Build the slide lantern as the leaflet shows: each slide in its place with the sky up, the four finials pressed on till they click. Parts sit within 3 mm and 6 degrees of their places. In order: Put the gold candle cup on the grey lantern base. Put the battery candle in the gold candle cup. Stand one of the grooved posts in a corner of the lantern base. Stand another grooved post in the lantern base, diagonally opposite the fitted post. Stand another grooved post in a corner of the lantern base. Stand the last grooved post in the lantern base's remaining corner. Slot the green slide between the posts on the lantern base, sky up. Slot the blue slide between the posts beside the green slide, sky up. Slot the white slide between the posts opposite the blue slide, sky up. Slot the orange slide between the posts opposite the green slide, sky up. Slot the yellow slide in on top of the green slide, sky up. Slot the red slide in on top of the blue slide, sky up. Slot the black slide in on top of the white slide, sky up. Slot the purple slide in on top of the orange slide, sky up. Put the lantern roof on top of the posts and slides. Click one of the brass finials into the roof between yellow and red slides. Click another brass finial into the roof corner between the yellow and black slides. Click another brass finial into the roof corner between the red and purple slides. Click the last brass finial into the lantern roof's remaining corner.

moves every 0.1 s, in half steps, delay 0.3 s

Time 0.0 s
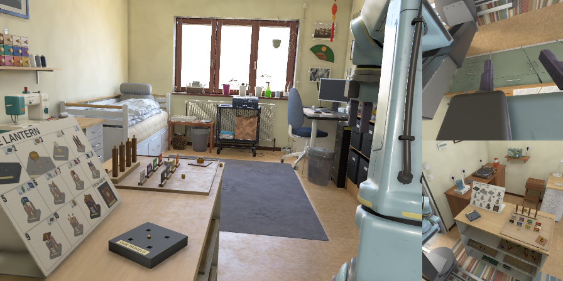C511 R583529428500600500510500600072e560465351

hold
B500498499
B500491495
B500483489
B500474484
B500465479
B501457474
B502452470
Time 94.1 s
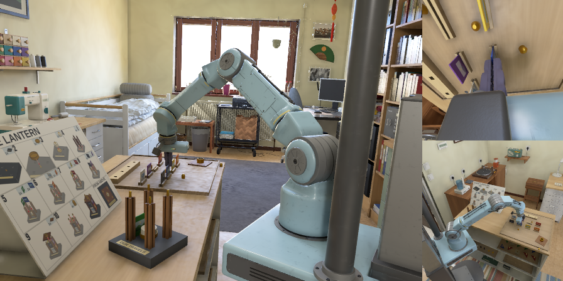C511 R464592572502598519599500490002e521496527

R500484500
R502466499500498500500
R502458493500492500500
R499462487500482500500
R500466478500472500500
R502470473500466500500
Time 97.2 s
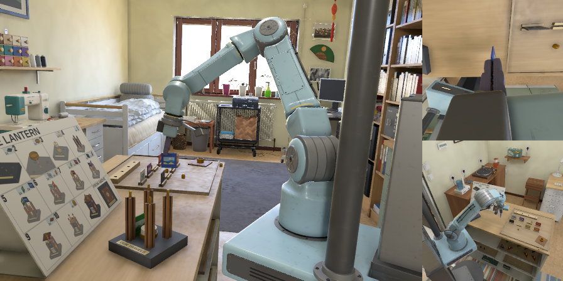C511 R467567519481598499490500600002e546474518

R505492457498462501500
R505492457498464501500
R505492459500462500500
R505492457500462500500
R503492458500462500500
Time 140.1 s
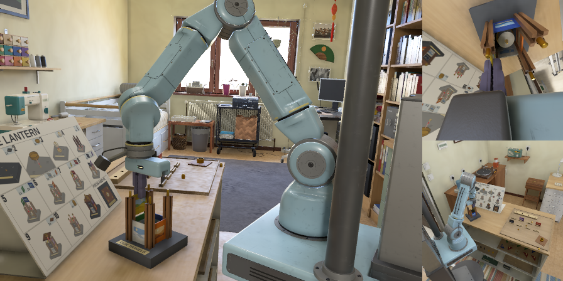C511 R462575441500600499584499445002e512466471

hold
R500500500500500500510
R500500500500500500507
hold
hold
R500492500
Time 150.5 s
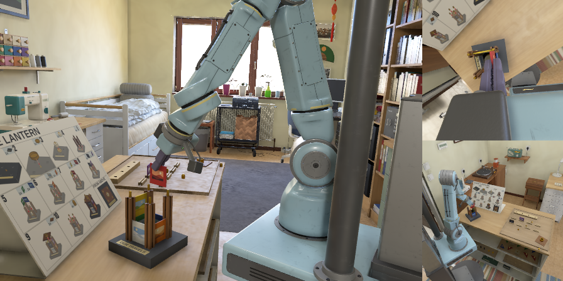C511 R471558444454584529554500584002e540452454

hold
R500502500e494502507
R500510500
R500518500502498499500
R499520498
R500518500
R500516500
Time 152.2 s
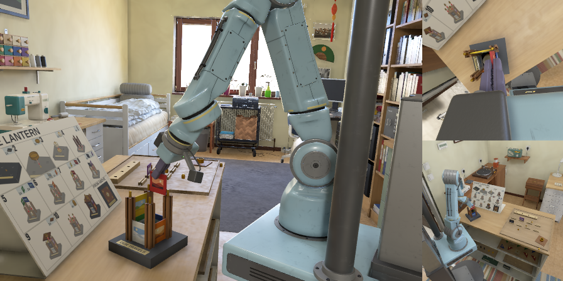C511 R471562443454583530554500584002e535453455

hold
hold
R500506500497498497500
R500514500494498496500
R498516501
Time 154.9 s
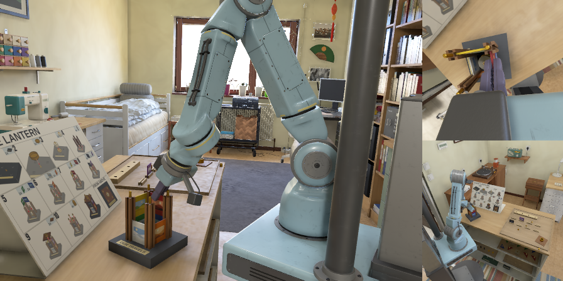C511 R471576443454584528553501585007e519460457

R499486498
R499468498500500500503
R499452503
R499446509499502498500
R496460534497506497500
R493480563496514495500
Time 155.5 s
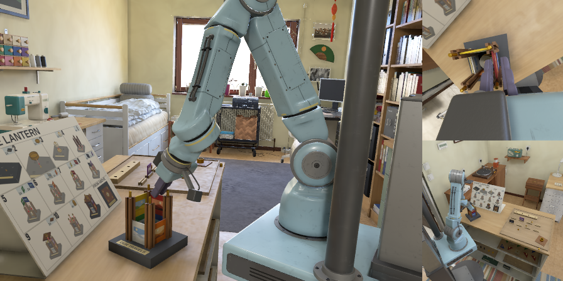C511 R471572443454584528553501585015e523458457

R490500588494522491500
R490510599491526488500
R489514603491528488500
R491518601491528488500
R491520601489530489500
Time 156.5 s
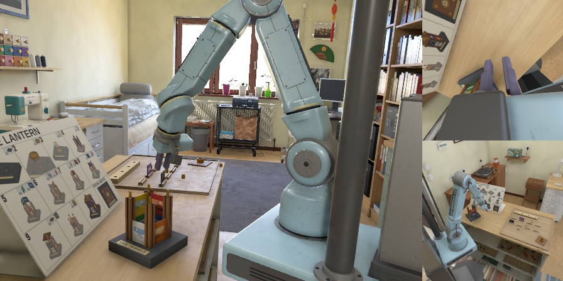C511 R467569484478593529581501559016e529457473

R488520600487530494500e488538574
R488518600488530496500
R488518600488528496500
R487520598486528497500
R488522595486528497500
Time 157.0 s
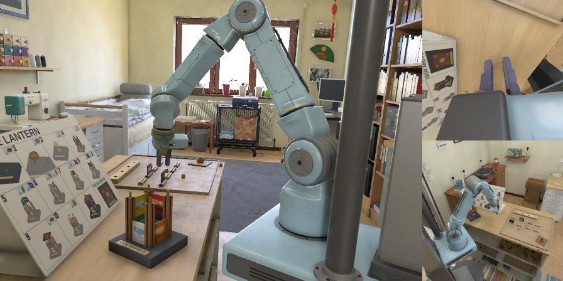C511 R464574511491597521594501535016e526466494

R488526593486528497500
R489528580487530499500
R490528562487528499500
R494524539487522501500e497542540
R497522520492518501500e501530530
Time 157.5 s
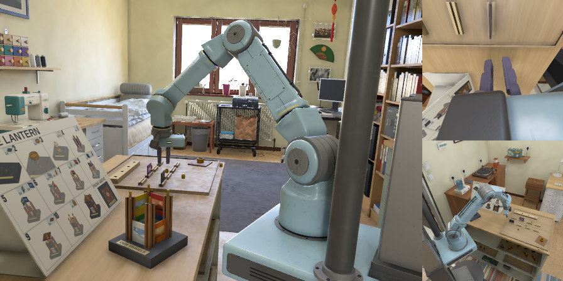C511 R461580538499600509600500509016e523479512

R499512509496510501500e499514513
R498504501
hold
hold
R503512501
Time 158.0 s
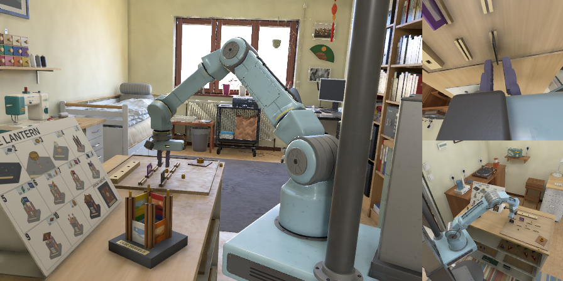C511 R460586548500600500599500489016e522488521

R504524500
R503528501
R500522500
R502516499
R506512500
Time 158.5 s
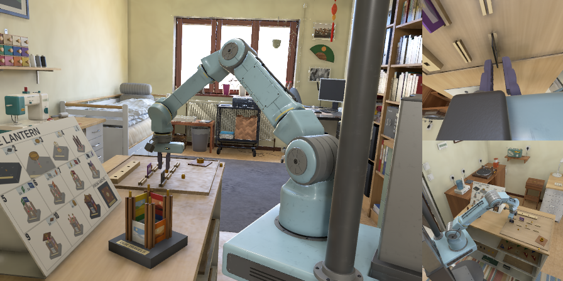C511 R461589548500600500599500490016e522489522

hold
hold
hold
R500500500499500498484
hold
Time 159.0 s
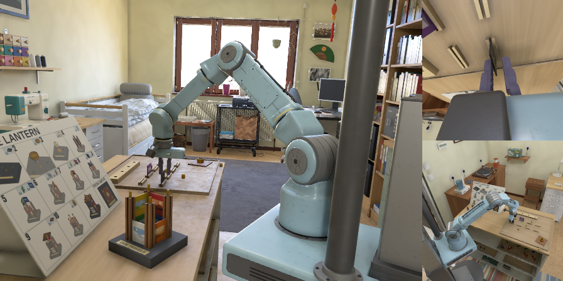C511 R461593548500600500599500490016e521491523

R500500500500500500500
hold
hold
hold
hold
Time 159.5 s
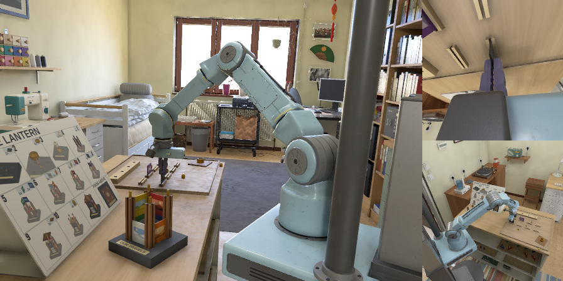C511 R461593548500600500599500490002e521491523

hold
R500484500
R500466496
R500452474500494500500
R502450450500488500500
R502452424500480500500e516454464
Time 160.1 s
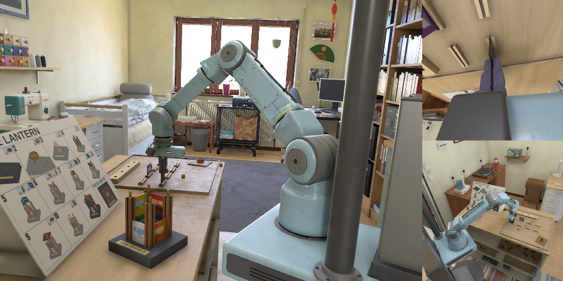C511 R461591548500600500599500490002e521491522

R504458408500476500500e516454459
R505464399500474500500e512456454
R504468395499474498500e507458452
R503470393499472498500e507462452
R504470395500474500500
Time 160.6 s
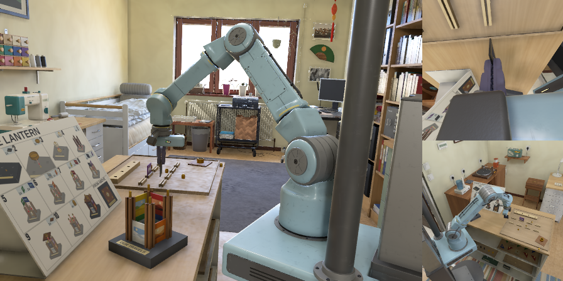C511 R462578530500600500600500505002e525479513

R504470397500474500500
R504470395499474498500
R504470397497474499500
R504470397498474501500
R504470397500474500500e505478459
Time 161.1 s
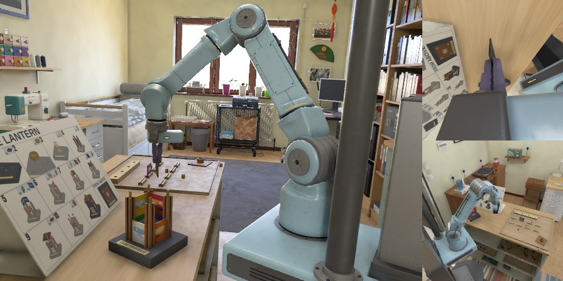C511 R463570501500600501595500530002e527469500

R504470395500474500500e502482462
R504470395500474500500
R505470395500474500500
R504470395499474498500
R502472398497474499500
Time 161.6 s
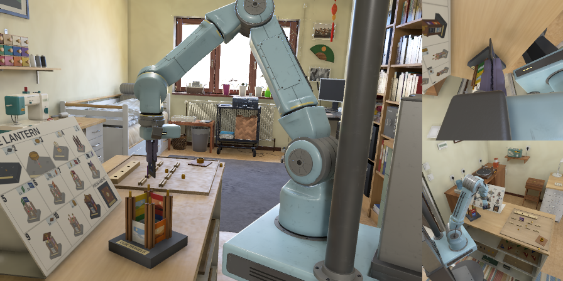C511 R463561472500600500585500553002e528462487

R502476398498474501500
R504482397500474500500e482502471
R503496411500474500500
R502510428500474500500
R501520454498478501500
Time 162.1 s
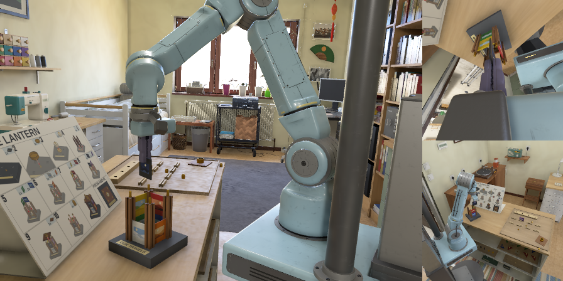C511 R464554444500600500570500572002e526459476

R502522478498484501500
R500516496500492500500
R499506498
hold
R500500500
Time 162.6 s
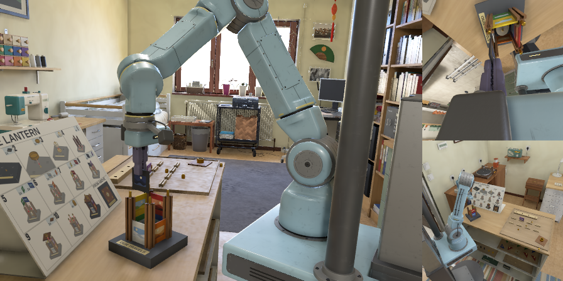C511 R465557430500600500554500584002e520462472

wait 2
R499502503
R497504503
R499512503
R500516500
R500518500
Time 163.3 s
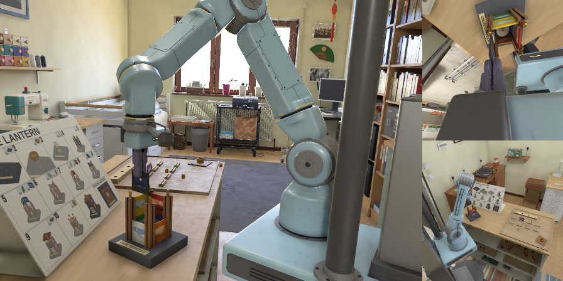C511 R464558430500600500554500584002e519462472

R500516500
R500514500
R500512500
hold
R500502500
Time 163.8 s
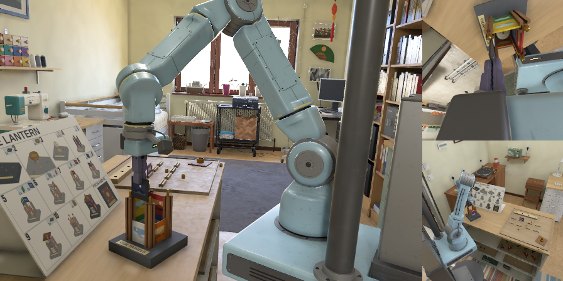C511 R464562430500600500554500584002e516463472

hold
hold
R500512500
R500526500
R500536500
R500540500
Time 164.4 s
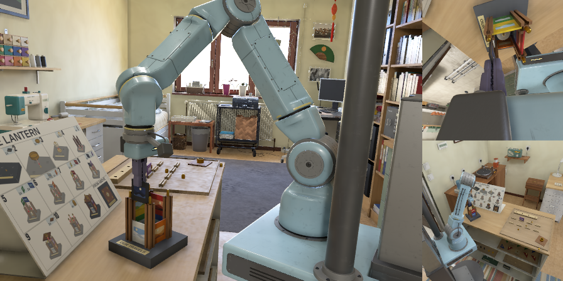C511 R464564430500600500554500584002e515464472

R500536500e476516505
R500528500
R501520502
R500514500
R500508500
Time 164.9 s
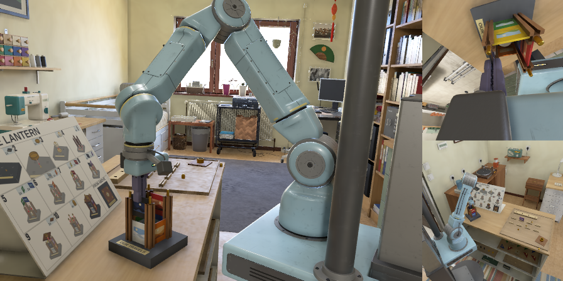C511 R464574430500600500554500584002e509468472

hold
hold
R500500500498500501510
R500500500498500501507
hold
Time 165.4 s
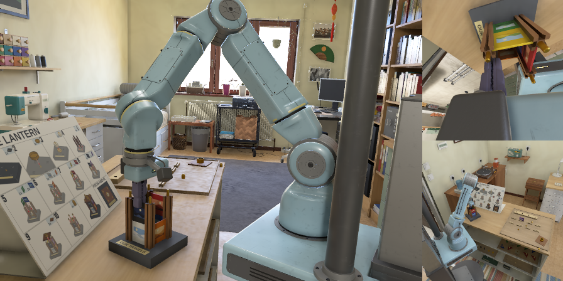C511 R464576430500600500554500584002e507469472

hold
R500496500
R499482498
R497466499500500500503
R498454507
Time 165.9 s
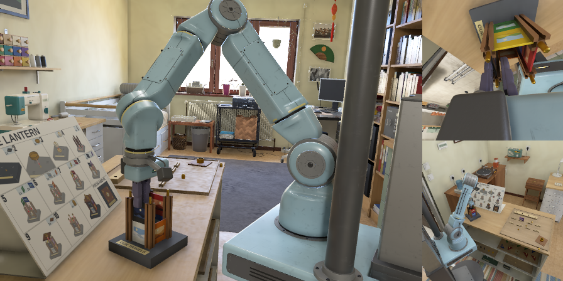C511 R464576430500600499554501584013e508469473

R497450520500502500500
R492464550500506500500
R486486579500510500500
R483502599500518500500e518502546
R485508607500522500500
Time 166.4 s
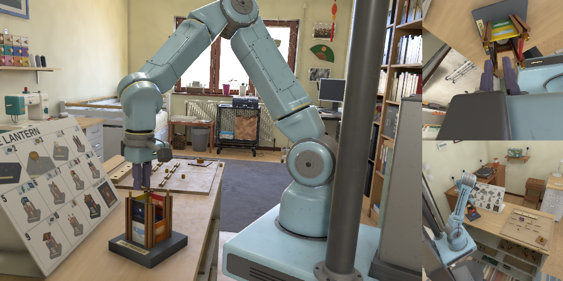C511 R464565433499600499555501584016e514465473

R483512608500524500500
R483514608502524499500
R483514608502524499500
R482514606500524500500
R483514608500524500500e503522551
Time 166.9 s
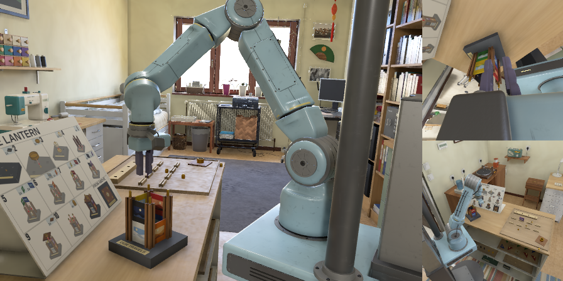C511 R459566461499600500570501572016e520465485

R483516610500524500500
R483514608500524500500
R483514608500524500500
R482514606500524500500
R483514608503524501500
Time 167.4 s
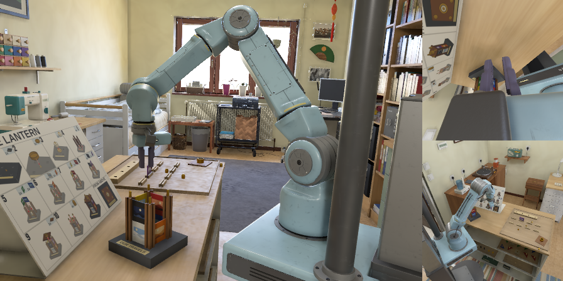C511 R455570491500600499584500554016e521470497

R483514608503524501500e494538545
R483516608500524500500
R483516608500524500500
R482514606500524500500
R482514606500524500500
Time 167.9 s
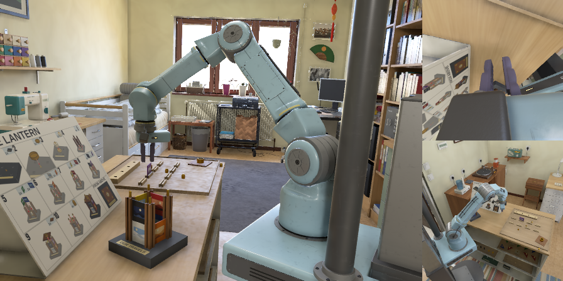C511 R451574520500600500594500534016e520479509

R483516608500524500500
R482518606501522502500
R482520602503524501500
R484524590502524499500
R486526572500522500500
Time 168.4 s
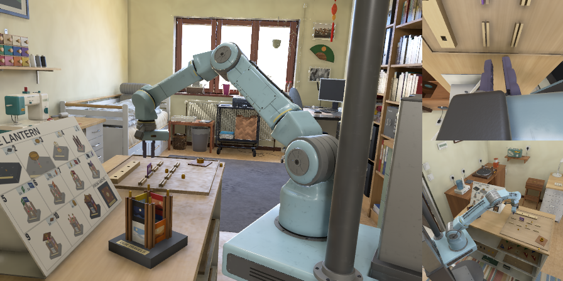C511 R446578550500600499599500512016e516492520

R491526549501520502500
R498522527501514502500
R497512510500508500500
hold
hold
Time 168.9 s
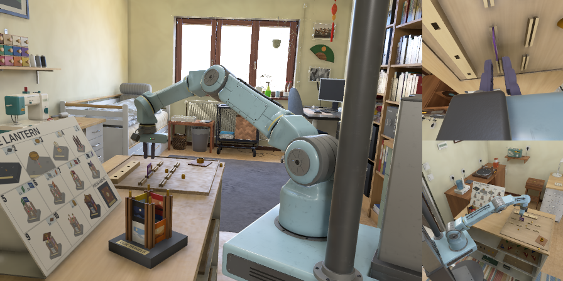C511 R443585570500600500600500492016e509509526

hold
hold
R504512500503500501500
R507524502e511504511
R505528502
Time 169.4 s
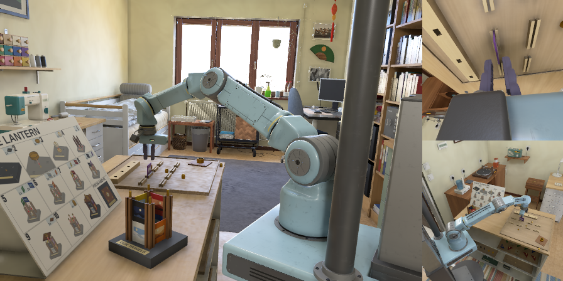C511 R443586570500600499599500489016e508511527

R503526501
R504518499
R506512500
hold
hold
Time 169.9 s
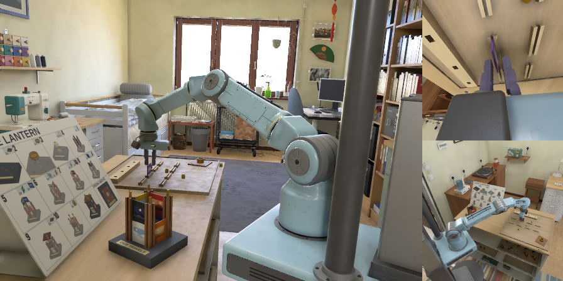C511 R444592571500600501599500489016e509513529

R500500500500500500484
R500500500
hold
hold
hold
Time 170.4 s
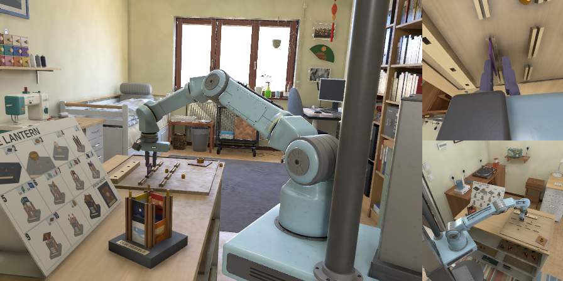C511 R445593571500600501599500489006e510513529

hold
hold
hold
R500484500
R500466496
R506452476500502500500
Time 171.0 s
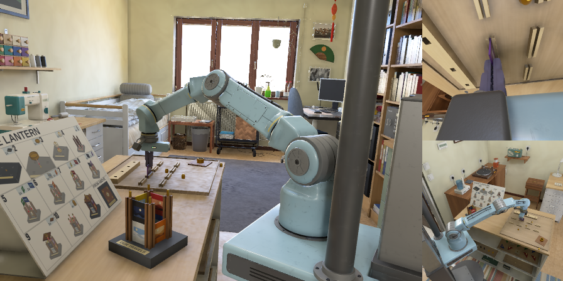C511 R445593571500600501599500489002e510513529

R511452452500504500500
R518456426500506500500
R521462408499508498500
R523466401499510498500
R522470399500510500500e526432457
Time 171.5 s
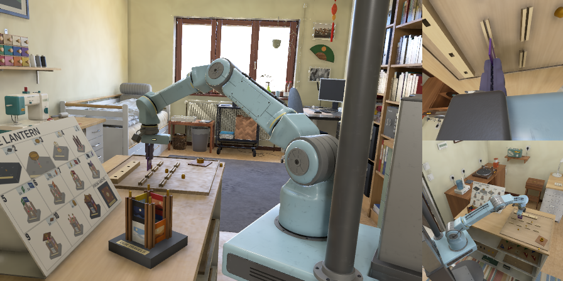C511 R447583563499600501599501487002e512504526

R523474396498510501500
R523476396497510499500
R523474396499508498500
R524474398500508500500
R524474398500510500500
